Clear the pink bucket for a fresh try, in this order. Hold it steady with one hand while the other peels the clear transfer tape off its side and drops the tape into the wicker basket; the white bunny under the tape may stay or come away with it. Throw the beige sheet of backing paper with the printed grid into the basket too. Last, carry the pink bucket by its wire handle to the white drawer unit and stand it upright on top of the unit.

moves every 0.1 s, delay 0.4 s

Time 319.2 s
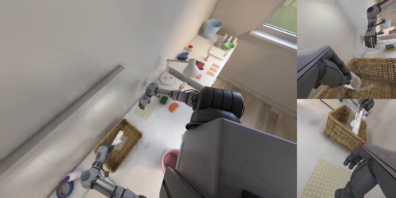C564 R494717337500600500430500429060t515509625i524584626m505584626r486584622l465581611e571636316 L434702249535584541510540409000t509458625i520455624m505456565r488458558l472461553e489646184

R501500500
L500500500
hold
hold
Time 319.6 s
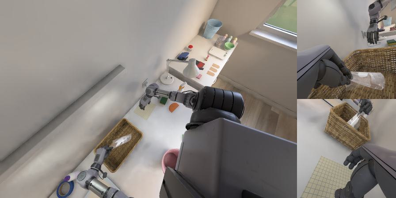C564 R494721337500600500430500429060t515509625i524584626m505584626r486584622l465581611e568638315 L428710246535585541511540409000t509458625i520455624m505456565r488458558l472461553e480644183

hold
hold
R500510500 Lt507492498i500503499m500500501
R500520500 Lt506505501i501490503m500500504r500501503l500501502
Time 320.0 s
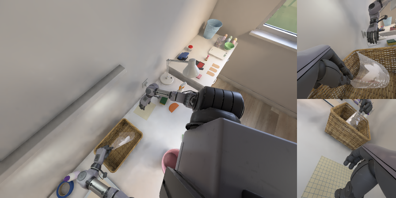C564 R494721337500600500430500429060t515509625i524584626m505584626r486584622l465581611e568638315 L428710246534585540511539409000t509458625i520455624m505456565r488458558l472461553e480644183

R499524499 Lt505523501i502475504m500501507r500502506l500501505
R500523500 Lt506531500i503466502m500501508r500502507
R500524501 Lt503528498i503470500m500500506r500501505l500501505
R500524500 Lt501516498i502480497
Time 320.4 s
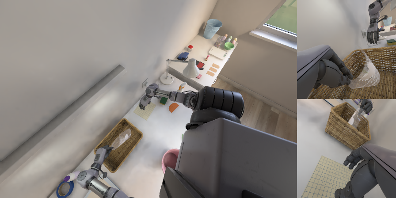C564 R494724337500600500430500429060t515509625i524584626m505584626r486584622l465581611e566639314 L428710246534585541511539409000t509458625i520455624m505456565r488458558l472461553e480644183

R500523500 Lt500506499i501491498
R500522500
R500514500
hold
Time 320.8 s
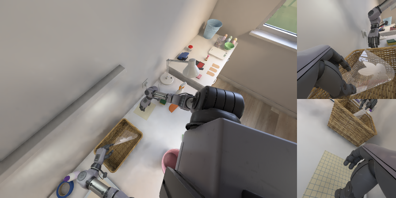C564 R494733337500600500430500429060t515509625i524584626m505584626r486584622l465581611e560641312 L428710246534585540511539409028t515485625i523426628m505457573r489460565l473462558e480644183

hold
hold
hold
hold
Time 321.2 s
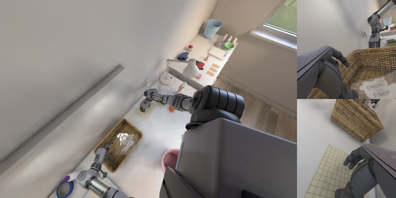C564 R494741337500600500430500429060t515509625i524584626m505584626r486584622l465581611e551642312 L428710246534585540511539409039t515491624i524417626m505456574r489460566l473463560e480644183

R500501500
R500502500
R500503500
R500503500
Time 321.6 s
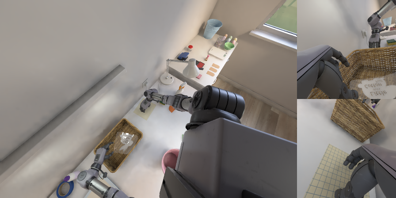C564 R494741337500600500430500429060t515509625i524584626m505584626r486584622l465581611e551642311 L428710246534585540511539409039t515491624i524417626m505456574r489460566l473463560e480644183

R500502500
R500502500
R500503500
hold
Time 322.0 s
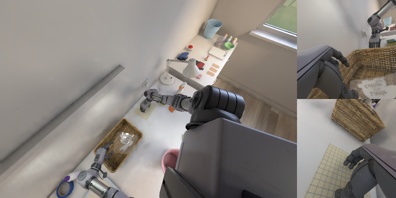C564 R494742337500600500430500429060t515509625i524584626m505584626r486584622l465581611e551642312 L428710246534585540511539409039t515491624i524417626m505456574r489460566l473463560e480644183

hold
hold
R500501501
R500502501
